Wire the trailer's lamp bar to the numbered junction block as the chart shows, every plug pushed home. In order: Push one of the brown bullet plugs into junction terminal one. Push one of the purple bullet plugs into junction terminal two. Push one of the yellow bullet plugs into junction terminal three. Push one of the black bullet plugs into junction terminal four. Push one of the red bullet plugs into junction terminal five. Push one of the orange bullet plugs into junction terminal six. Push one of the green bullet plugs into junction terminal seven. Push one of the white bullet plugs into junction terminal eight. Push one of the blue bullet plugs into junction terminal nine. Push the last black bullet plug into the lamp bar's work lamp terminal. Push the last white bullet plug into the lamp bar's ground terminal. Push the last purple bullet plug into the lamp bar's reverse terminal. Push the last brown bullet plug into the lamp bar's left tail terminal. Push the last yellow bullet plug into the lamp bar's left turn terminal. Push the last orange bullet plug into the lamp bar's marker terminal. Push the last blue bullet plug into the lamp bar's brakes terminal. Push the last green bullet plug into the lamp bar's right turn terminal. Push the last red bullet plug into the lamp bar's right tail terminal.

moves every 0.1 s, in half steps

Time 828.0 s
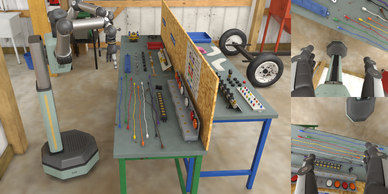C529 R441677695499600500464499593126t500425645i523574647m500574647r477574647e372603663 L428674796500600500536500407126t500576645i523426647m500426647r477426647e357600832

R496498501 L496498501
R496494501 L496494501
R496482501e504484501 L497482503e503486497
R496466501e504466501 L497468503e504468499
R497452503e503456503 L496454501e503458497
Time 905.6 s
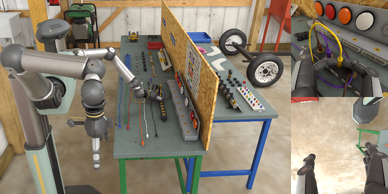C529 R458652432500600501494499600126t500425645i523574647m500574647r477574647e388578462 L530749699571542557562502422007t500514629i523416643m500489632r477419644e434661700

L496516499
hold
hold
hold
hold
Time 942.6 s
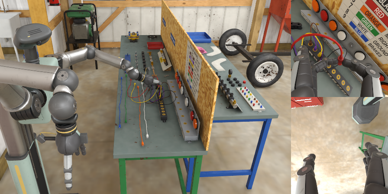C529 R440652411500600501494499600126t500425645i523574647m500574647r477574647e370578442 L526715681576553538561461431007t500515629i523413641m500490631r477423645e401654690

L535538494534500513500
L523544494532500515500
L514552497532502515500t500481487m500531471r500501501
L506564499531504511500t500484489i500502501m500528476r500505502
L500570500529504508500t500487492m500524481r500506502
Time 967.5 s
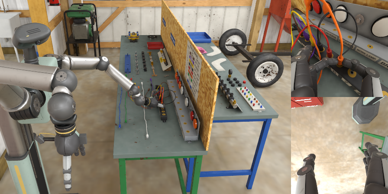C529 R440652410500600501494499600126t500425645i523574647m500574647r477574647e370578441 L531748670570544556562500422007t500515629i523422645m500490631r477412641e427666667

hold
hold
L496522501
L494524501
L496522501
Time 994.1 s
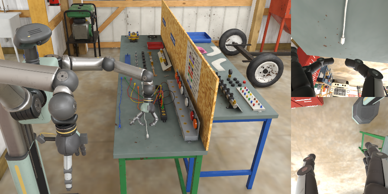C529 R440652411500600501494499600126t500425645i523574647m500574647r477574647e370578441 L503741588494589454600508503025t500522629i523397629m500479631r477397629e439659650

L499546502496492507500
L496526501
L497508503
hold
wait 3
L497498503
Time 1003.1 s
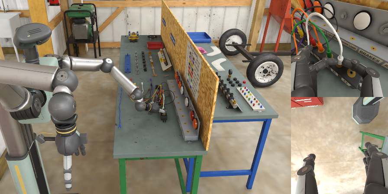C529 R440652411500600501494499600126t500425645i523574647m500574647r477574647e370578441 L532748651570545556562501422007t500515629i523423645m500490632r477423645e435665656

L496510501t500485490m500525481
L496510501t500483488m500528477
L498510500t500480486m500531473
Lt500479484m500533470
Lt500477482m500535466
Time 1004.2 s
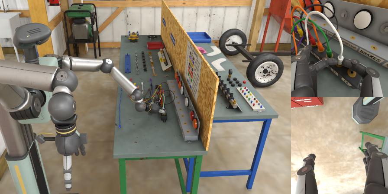C529 R440652411500600501494499600126t500425645i523574647m500574647r477574647e370578441 L532748651570545556562501422007t500514629i523422645m500489632r477423645e435666655

L496510501
L496512501
L496514501
L496516501500502502500
L496518501
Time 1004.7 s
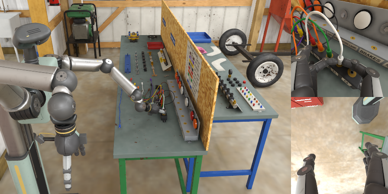C529 R440652410500600501494499600126t500425645i523574647m500574647r477574647e370578441 L532748651570544556562501421007t500514629i523422645m500489632r477423645e435666655

L496522501
L496522499
L496518501500500502500
L496514499
hold
hold
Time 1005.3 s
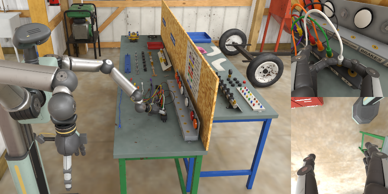C529 R440652410500600501494499600126t500425645i523574647m500574647r477574647e370578441 L532750651570544556562501422007t500514629i523422645m500489632r477423645e435666654

L496510501t500487492m500522486
L496506501t500499500m500501500
L496504501t500501500m500500501
L498500500m500499500
Lt500502500m500499500
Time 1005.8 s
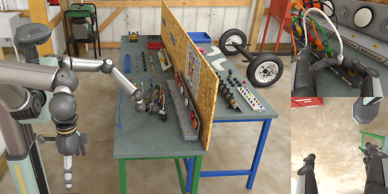C529 R440652411500600501494499600126t500425645i523574647m500574647r477574647e370578441 L532750651570545556562501421009t500515629i523422645m500488632r477423645e435666655

Li500498499m500499499r500498499
Lt500506500i500497499m500495499r500497499
Lt500508500i500487493m500490499r500486493
Li500486492m500491499r500483491
Lt500503500i500487491m500495499r500484490
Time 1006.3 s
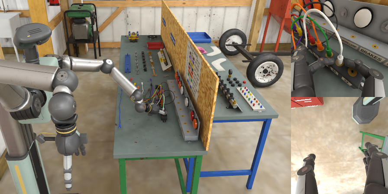C529 R440652411500600501494499600126t500425645i523574647m500574647r477574647e370578441 L532750651570545556562501421025t500522629i523410639m500479631r477408638e435666655

L496498501i500488491r500489492
L494494499i500490492r500492494
L486472491m500501500r500494495
L473450482i500496497
L456438469498500500500
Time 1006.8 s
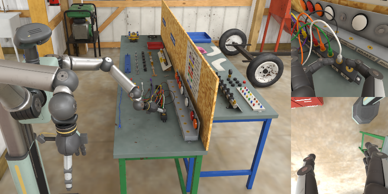C529 R440652411500600501494499600126t500425645i523574647m500574647r477574647e370578441 L528743648570545555562501421025t500523629i523398630m500480631r477399630e434664658

L448434463494500499500i500499499
L461428472482504500500r500499499
L479428491471506499500
L485432499466508496500
L485442499464508494500r500498498
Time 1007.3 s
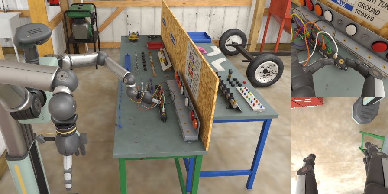C529 R440652411500600501494499600126t500425645i523574647m500574647r477574647e370578441 L521725642573555541557482420025t500523629i523398629m500480631r477399631e425658671

L476452495464510494500
L465462490466510494500
L454474486466510496500
L446482482465508500500
L440492479464506504500
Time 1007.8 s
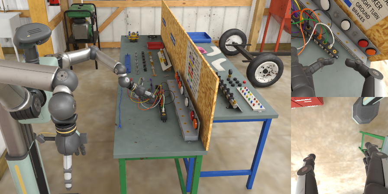C529 R440652411500600501494499600126t500425645i523574647m500574647r477574647e370578441 L510717638577562515551455427025t500523629i523398629m500480631r477399631e408654686

L435496476463504509500
L435498476466502512500
L433498477466502514500
L433500477467500516500
L433498477467498518500
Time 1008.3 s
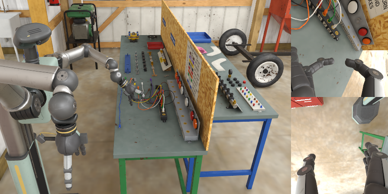C529 R440652411500600501494499600126t500425645i523574647m500574647r477574647e370578441 L492717631569572493557440444025t500523629i523398629m500480631r477399631e395652693

L435498476468498520500
L437498476468498522500
L437500478470496521500
L437498478473496523500
L437498478473496525500
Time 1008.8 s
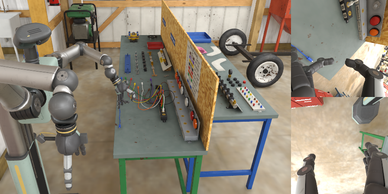C529 R440652411500600501494499600126t500425645i523574647m500574647r477574647e370578441 L475717624554580474571440463025t500523629i523398629m500480631r477399631e385650697

L439498477475496526500
L439502477476494528500
L443504476478494530500
L448514481483494531500e502492501
L458524485485494532500
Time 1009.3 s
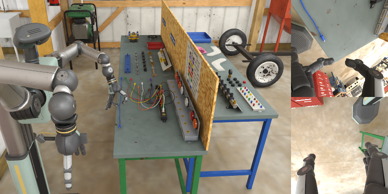C529 R440652411500600501494499600126t500425645i523574647m500574647r477574647e370578441 L459720618534585460587456479025t500523629i523398629m500480631r477399631e381649698

L473530490489492533500
L482536492492490535500
L490536494496488534500
L495536497498486533500
L498536499498484533500
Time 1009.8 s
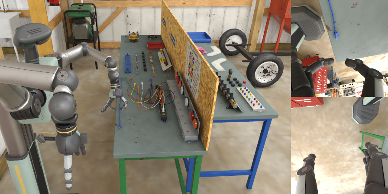C529 R440652411500600501494499600126t500425645i523574647m500574647r477574647e370578441 L456730616510590457599485492025t500523629i523398629m500480631r477399631e391651695

L498538500498484533500
L498546500495484532500
L500554500492484529500
L500556502494490518500
L499550502496494507500
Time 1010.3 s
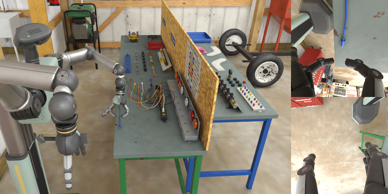C529 R440652411500600501494499600126t500425645i523574647m500574647r477574647e370578441 L456744616494588453599509505025t500523629i523398629m500480631r477399631e401656690

L496530501
L496508501500500500500
L498498500
hold
hold
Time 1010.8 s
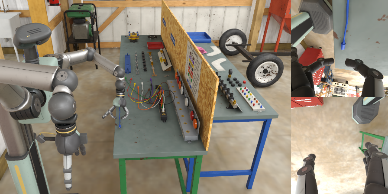C529 R440652411500600501494499600126t500425645i523574647m500574647r477574647e370578441 L455746616494588453599510505025t500523629i523398629m500480631r477399631e401658690

hold
L500498500
hold
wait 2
L500520498500498500500
L501544496
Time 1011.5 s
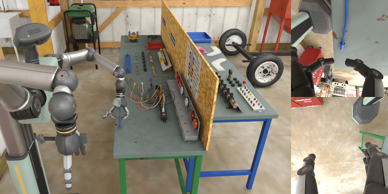C529 R440652411500600501494499600126t500425645i523574647m500574647r477574647e370578441 L456748616494588453599510506025t500523629i523398629m500480631r477399631e402659689

L499554496500498500500
L499554496
L498542499e510512491
L498528499
L498514500
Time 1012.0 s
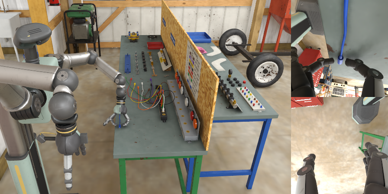C529 R440652411500600501494499600126t500425645i523574647m500574647r477574647e370578441 L456760615494588453599510507025t500523629i523398629m500480631r477399631e404663687

hold
hold
hold
L496502501t500499501m500502500r500498498
L496502499t500496501m500505500
L493502497
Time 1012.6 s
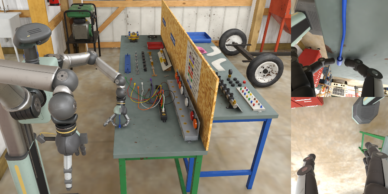C529 R440652411500600501494499600126t500425645i523574647m500574647r477574647e370578441 L456761615495588453599509507020t500520628i523398629m500482631r477399631e404663687

L493504497t500496500m500505500r500498498
Lt500497500m500505500
Lm500505500
L494502499t500497501m500505500
Lt500497501m500505500
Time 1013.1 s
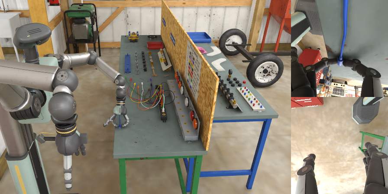C529 R440652411500600501494499600126t500425645i523574647m500574647r477574647e370578441 L456761614495588453599509507010t500516628i523398629m500489631r477400631e404664687

L494498501t500498499i500500501m500506497r500498498
L494494501t500489493i500504503m500519486r500501500
L496486499t500481486i500506505m500529473r500503503
L498476500t500483488i500509507m500526478r500506505
L498468500t500484491i500508506m500524483r500507505
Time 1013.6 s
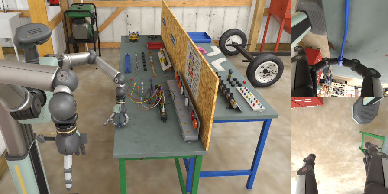C529 R440652411500600501494499600126t500425645i523574647m500574647r477574647e370578441 L456757614495588453599510507008t500515628i523408638m500490630r477405636e404663687

L498460500t500488493i500506504m500520487r500508506
L498452500t500489494i500502501m500518489
L496452501m500519488r500504503
L498468500r500501501
L498490500
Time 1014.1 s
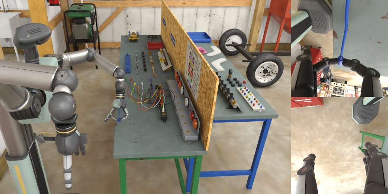C529 R440652411500600501494499600126t500425645i523574647m500574647r477574647e370578441 L456748614495588453599510507008t500515629i523416643m500490631r477412641e402659689

hold
hold
L498470500503504495500
L496440499507508486500
L494426499507512478500
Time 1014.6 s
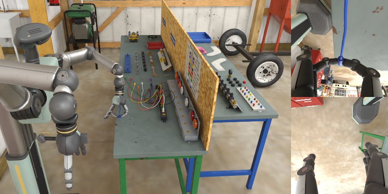C529 R440652411500600501494499600126t500425645i523574647m500574647r477574647e370578441 L456739614499590456600502503008t500515629i523417643m500490631r477412640e400656690

L494428501506516472500
L496434501505518468500
L498442500504516466500
L500446502502516467500
L500450502502514467500
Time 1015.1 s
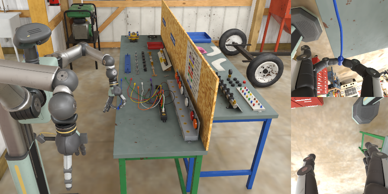C529 R440652411500600501494499600126t500425645i523574647m500574647r477574647e370578441 L456723614520589458595473487008t500515629i523417643m500490631r477412640e390650695

L505452505504512466500
L512452505506512466500
L525456511508510465500
L541462517511506467500
L561474523515504470500t500489493m500518488
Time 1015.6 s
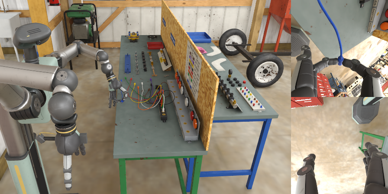C529 R440652411500600501494499600126t500425645i523574647m500574647r477574647e370578441 L465711618544582462580446476008t500515629i523417643m500490631r477412640e381648698

L576486527520502471500e527496494
L583496530522502472500t500488492m500520486e535496490
L583498530527502473500t500485490m500523483
L579500531529500475500t500483488m500526479
L575500530529500477500t500481487m500529476
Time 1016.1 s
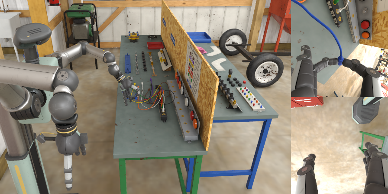C529 R440652411500600501494499600126t500425645i523574647m500574647r477574647e370578441 L488710626562576480565436459007t500515629i523417643m500490631r477412640e390648695

L572500528530500479500t500479484m500531472
L572498526530500481500t500478482m500533468
L571500524533498482500
L569500523533498482500m500534468
L567500523533498484500
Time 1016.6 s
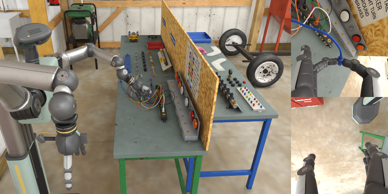C529 R440652411500600501494499600126t500425645i523574647m500574647r477574647e370578441 L508710633574567502554441440007t500515629i523417643m500490631r477412640e403650689

L568500525534496486500e553500471
L565500524534494488500
L565500522535494490500
L560510521535492494500
L556522518534490498500
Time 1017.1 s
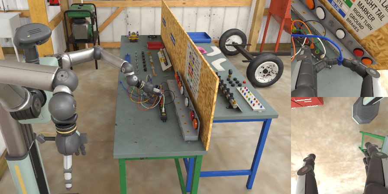C529 R440652411500600501494499600126t500425645i523574647m500574647r477574647e370578441 L527712640579556526554459426007t500515629i523417643m500490631r477412640e417651680

L542534515534490504500
L529544510535492510500
L517552504534492513500
L509558502534492513500
L502568501533494509500t500479483m500533470
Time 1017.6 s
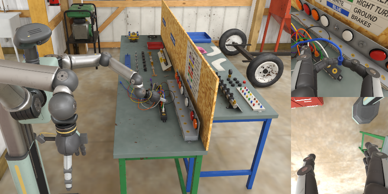C529 R440652411500600501494499600126t500425645i523574647m500574647r477574647e370578441 L533726642571551549562490422007t500515629i523417643m500490631r477412640e432657663

L500574500530498505500t500482487i500497498m500529476r500502501
L498566500521500503500t500485489m500525481
L496554501t500488492m500520486r500503502
L497528503502500500500t500490493m500519487r500503502
Li500495497r500502501
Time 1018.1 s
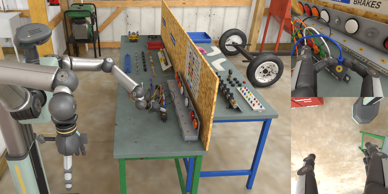C529 R440652411500600501494499600126t500425645i523574647m500574647r477574647e370578441 L533739642570545556562501421007t500515629i523417644m500490631r477415643e437663653

Lt500489493r500498499
Lr500497498
Li500496497r500499499
Lr500499499
Lr500501500
